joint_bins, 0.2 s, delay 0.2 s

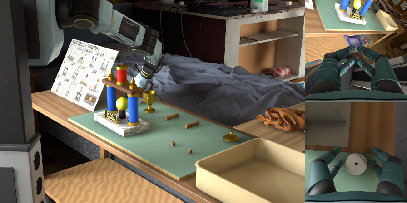R joints 52 42 -71 46 105 -46 28, 607 -333 38, 36 38 -85, 73 -69 0, 69, tips 19 -43 131, 19 43 132, -19 43 131, -19 -43 131. L joints 44 69 -97 126 -59 22 -145, 250 53 127, -7 -87 -50, -85 -21 49, 5, tips 19 11 131, 19 -10 131, -19 -12 131, -19 11 131. Torso joints 778. Base. Camera -1317 -537 654, 95 6 -31, 7 -100 0

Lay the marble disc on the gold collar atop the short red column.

128 128 128 127 128 128 128 159 128 128 128 128 128 128 128 128 128 128 128 128 128 128 128 128 128 128 128 12 128 128 128 128 128 128 128 128 128 128 128 128 128 128 128 128
